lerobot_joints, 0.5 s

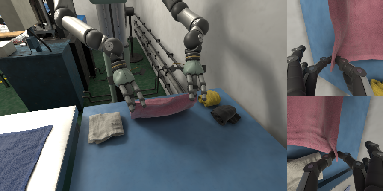R joints 48 1 -49 52 -23 -48 56, 767 32 990, 59 17 -79, 76 20 62, 0, tips 0 -7 145, 23 78 145, 0 10 148, -23 78 145. L joints 40 29 -29 62 -43 -35 50, 768 285 992, 60 -15 -79, -76 20 -62, 0, tips 0 8 145, 23 -78 145, 0 -9 147, -23 -78 145. Torso joints 935. Base. Camera 1197 2 1378, -77 14 -62, 20 98 -2
{"right_j1.pos": 48.1, "right_j2.pos": 1.0, "right_j3.pos": -48.9, "right_j4.pos": 51.6, "right_j5.pos": -23.2, "right_j6.pos": -48.1, "right_j7.pos": 55.8, "right_grip.pos": 0, "right_thumb_x.pos": 0.0, "right_thumb_y.pos": -7.2, "right_thumb_z.pos": 145.1, "right_index_x.pos": 23.0, "right_index_y.pos": 77.8, "right_index_z.pos": 144.9, "right_middle_x.pos": 0.0, "right_middle_y.pos": 9.6, "right_middle_z.pos": 147.7, "right_ring_x.pos": -23.0, "right_ring_y.pos": 77.7, "right_ring_z.pos": 145.2, "left_j1.pos": 39.9, "left_j2.pos": 28.9, "left_j3.pos": -29.0, "left_j4.pos": 62.0, "left_j5.pos": -42.7, "left_j6.pos": -35.3, "left_j7.pos": 50.4, "left_grip.pos": 0, "left_thumb_x.pos": 0.0, "left_thumb_y.pos": 7.7, "left_thumb_z.pos": 145.5, "left_index_x.pos": 23.0, "left_index_y.pos": -77.6, "left_index_z.pos": 145.1, "left_middle_x.pos": 0.0, "left_middle_y.pos": -8.5, "left_middle_z.pos": 147.0, "left_ring_x.pos": -23.0, "left_ring_y.pos": -77.6, "left_ring_z.pos": 145.4, "t1.pos": 934.6, "forward.pos": 0.0, "left.pos": 0.0, "turn_left.pos": 0.0}

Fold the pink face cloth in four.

{"right_j1.pos": 48.5, "right_j2.pos": 0.5, "right_j3.pos": -49.0, "right_j4.pos": 50.3, "right_j5.pos": -22.9, "right_j6.pos": -47.7, "right_j7.pos": 55.5, "right_grip.pos": 0, "right_thumb_x.pos": 0.0, "right_thumb_y.pos": 17.8, "right_thumb_z.pos": 130.4, "right_index_x.pos": 23.0, "right_index_y.pos": 77.6, "right_index_z.pos": 145.0, "right_middle_x.pos": 0.0, "right_middle_y.pos": -29.2, "right_middle_z.pos": 122.6, "right_ring_x.pos": -23.0, "right_ring_y.pos": 77.7, "right_ring_z.pos": 145.3, "left_j1.pos": 40.5, "left_j2.pos": 28.5, "left_j3.pos": -29.3, "left_j4.pos": 60.8, "left_j5.pos": -42.4, "left_j6.pos": -35.1, "left_j7.pos": 49.8, "left_grip.pos": 0, "left_thumb_x.pos": 0.0, "left_thumb_y.pos": -18.2, "left_thumb_z.pos": 130.2, "left_index_x.pos": 23.0, "left_index_y.pos": -78.1, "left_index_z.pos": 145.3, "left_middle_x.pos": 0.0, "left_middle_y.pos": 28.9, "left_middle_z.pos": 122.6, "left_ring_x.pos": -23.0, "left_ring_y.pos": -77.3, "left_ring_z.pos": 145.5, "t1.pos": 934.6, "forward.pos": 0.0, "left.pos": 0.0, "turn_left.pos": 0.0}
